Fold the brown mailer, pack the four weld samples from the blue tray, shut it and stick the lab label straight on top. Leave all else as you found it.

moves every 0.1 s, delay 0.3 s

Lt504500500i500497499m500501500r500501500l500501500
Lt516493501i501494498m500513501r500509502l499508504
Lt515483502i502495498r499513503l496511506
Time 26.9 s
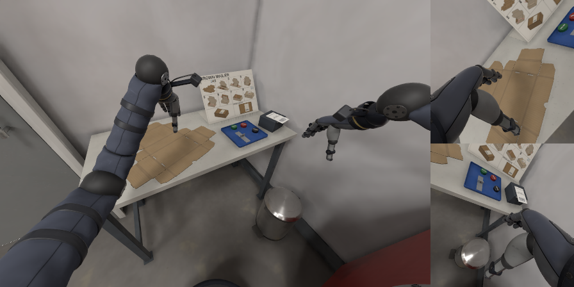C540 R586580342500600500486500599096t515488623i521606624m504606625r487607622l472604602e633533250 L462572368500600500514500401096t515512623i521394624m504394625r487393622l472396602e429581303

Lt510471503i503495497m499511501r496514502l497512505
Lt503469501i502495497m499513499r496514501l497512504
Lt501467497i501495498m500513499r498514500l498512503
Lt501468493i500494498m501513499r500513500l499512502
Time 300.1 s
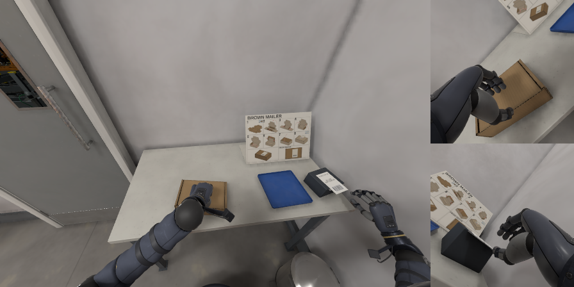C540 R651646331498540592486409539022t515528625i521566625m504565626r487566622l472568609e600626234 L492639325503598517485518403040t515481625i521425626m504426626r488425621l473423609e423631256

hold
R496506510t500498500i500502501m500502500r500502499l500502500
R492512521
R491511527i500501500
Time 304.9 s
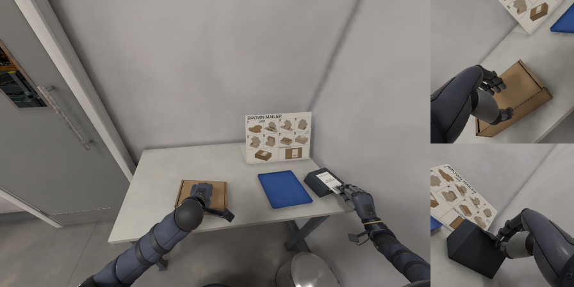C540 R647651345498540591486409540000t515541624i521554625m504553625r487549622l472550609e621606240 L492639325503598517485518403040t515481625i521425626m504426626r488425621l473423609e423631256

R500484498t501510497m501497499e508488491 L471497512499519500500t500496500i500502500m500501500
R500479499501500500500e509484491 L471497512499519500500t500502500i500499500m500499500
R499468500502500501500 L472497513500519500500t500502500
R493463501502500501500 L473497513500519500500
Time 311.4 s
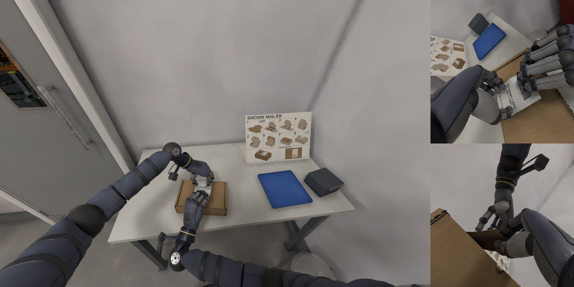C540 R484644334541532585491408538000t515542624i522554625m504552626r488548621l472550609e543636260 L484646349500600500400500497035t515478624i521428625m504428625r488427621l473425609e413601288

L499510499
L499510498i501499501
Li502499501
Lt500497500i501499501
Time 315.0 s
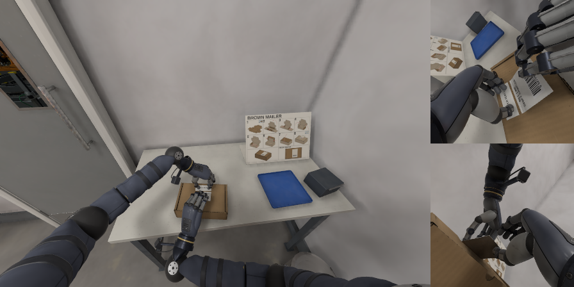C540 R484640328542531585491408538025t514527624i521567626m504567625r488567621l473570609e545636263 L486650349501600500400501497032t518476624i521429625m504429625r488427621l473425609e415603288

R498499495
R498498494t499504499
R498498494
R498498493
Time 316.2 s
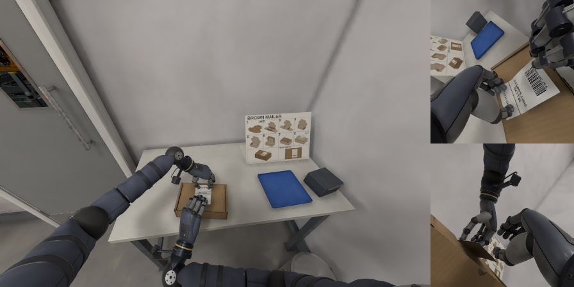C539 R483639322541531585491408538025t514527624i521567626m504567625r488567621l473570609e545637260 L486650349501600501400501497032t518476624i521429625m504429625r488427621l473425609e415603288

R500501501
hold
hold
hold
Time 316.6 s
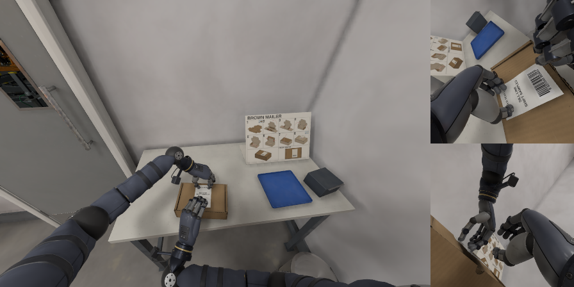C539 R483638321541531585491408538026t515526624i521567626m504567625r488567621l473570609e545637260 L486650349501600501400501497032t518476624i521429625m504429625r488427621l473425609e415603288

hold
R499501503
R499501504
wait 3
R509499496500494504500 L498502492499499501500
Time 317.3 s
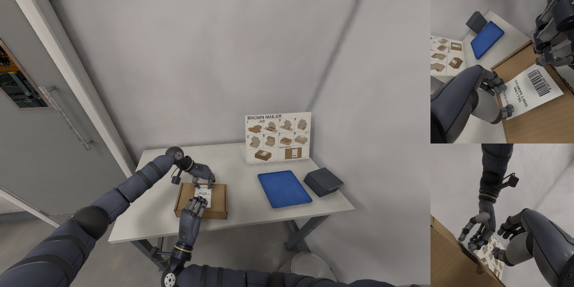C539 R483639321541531585491408538026t515526624i521567626m504567625r488567621l473570609e545637260 L486650349501600501400501497032t518476624i521429625m504429625r488427621l473425609e415603288

R518497490500488508500 L498493482499498501500
R523495487500486510500e546500499 L499490470
R525492485500487511500e546497501 L499492464t499502500
R527491487500488510500e547494501 L499502475
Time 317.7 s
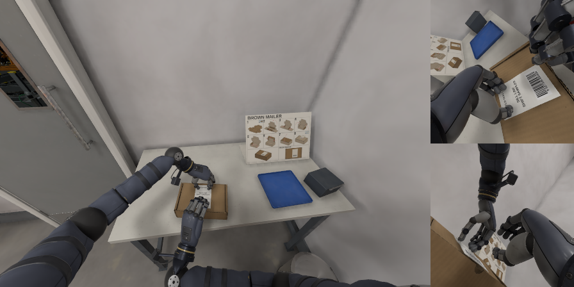C540 R486638319535533588492408538026t515526624i521567626m504567625r488567621l473570609e549637258 L485649346500600500400500496034t516477624i521428625m504428625r488427621l473425609e415603287

R519494494500493506500 L499505492t500501500
R507499500
R500501501500500500500
hold
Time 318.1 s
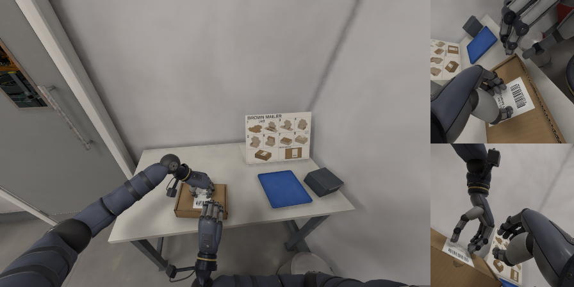C539 R495635314513537592499407537026t515526624i521567626m504567625r488567621l473570609e569636259 L485648335500600500400500495036t515479624i521428626m504428625r488427621l473425609e406606281

hold
hold
hold
R508498498500498502500 L500503501
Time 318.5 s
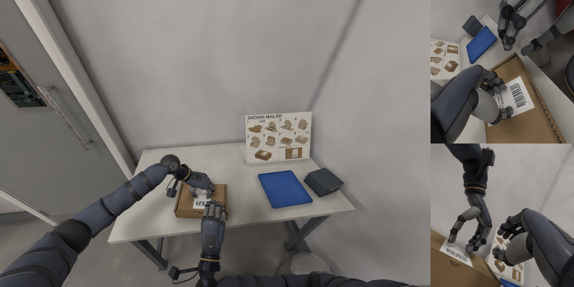C540 R496635314512537592499407538026t515526624i521567626m504567625r488567621l473570609e572636258 L485648335500600500400500495036t515479624i521428626m504428625r488427621l473425609e407606280

R516494496500495504500 L499507501
R527489498499495504500 L500509500
R536485503499497503500 L501508500
R539484507499499501500e541482505 L500507500
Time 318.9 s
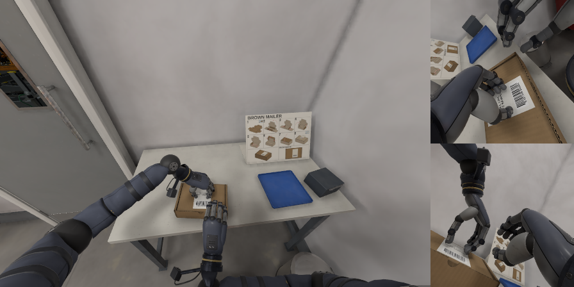C540 R497635314510537592500407538026t515526624i521567626m504567625r488567621l473570609e573635258 L485648335500600500400500495036t515479624i521428626m504428625r488427621l473425609e407606280

R538484509499499500500e539479507 L499505500
R537483510499500500500e538478504 L499499500t500499500m499497501
R535484509499500500500e534478502 L499493497
R522490505e521485501 L499491484
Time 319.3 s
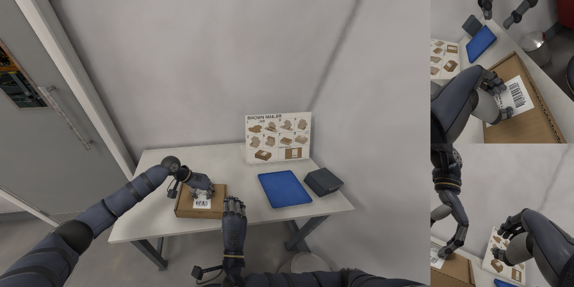C539 R511629315504539592502408539026t515526624i521567626m504567625r488567621l473570609e589629259 L485650336500600500400500495035t515479624i521429625m504430625r488427621l473425609e407607281

L499494471
R499499499500501500500 L498503477m501501500
L498509492
L500511500
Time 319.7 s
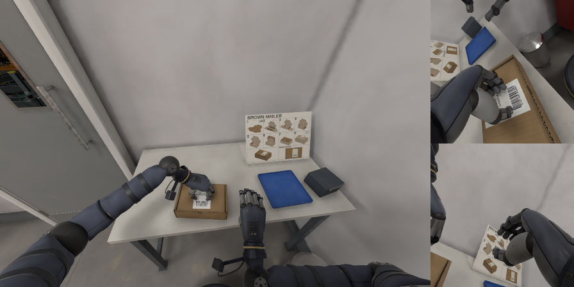C540 R524622318503541591501409541026t515526624i521567626m504567625r488567621l473570609e603620260 L484647332500600500400500495036t515479624i521428626m503427626r488427621l473425609e405606279

L501510501
R501500500 L500507500
L499505500
L499498500m499497501
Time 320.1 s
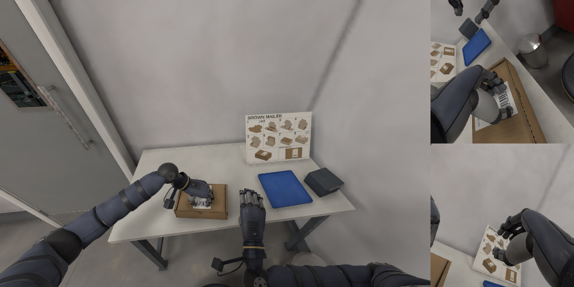C540 R524622318504541591502409541026t515526624i521567626m504567625r488567621l473570609e603621260 L484650327500600500400500496035t515479624i521429625m505429625r488427621l473425609e403608275

L499488500
L495473501500498499500
L487463501500496499500m500500499
L474468503501492498500
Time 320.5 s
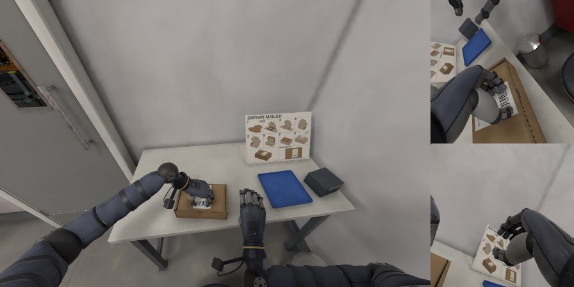C540 R524622318504541591502409541026t515526624i521567626m504567625r488567621l473570609e603620260 L484649327500600500400500495036t515478624i521428626m504428626r488427621l473425609e403608275

L463478505501489496500m500501500
L457484506501487495500
L456486506501487496500
L457486506501487496500
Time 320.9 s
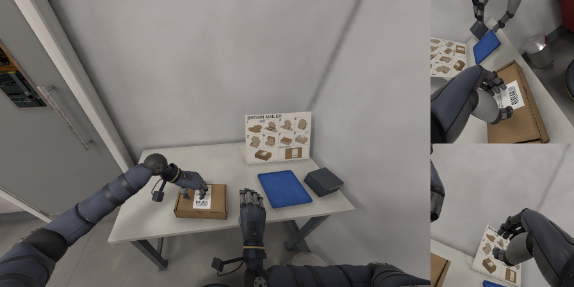C540 R524622318504541591502409541026t515526624i521567626m504567625r488567621l473570609e603621260 L476636328502600501401503487036t515478624i521428626m504427625r488427621l473425609e396604275

L458486506501487496500
L457486506501487496500
L457486506501487496500
L457486506501487496500
